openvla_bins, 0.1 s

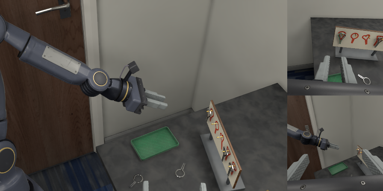R 65 197 853, -1 -69 73, 100 5 5, 110. L 55 20 1236, 86 25 44, 16 69 -71, 22. Camera 1095, 4 -68 -74

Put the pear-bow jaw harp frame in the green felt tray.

128 128 128 128 128 128 255 142 136 133 133 135 121 50
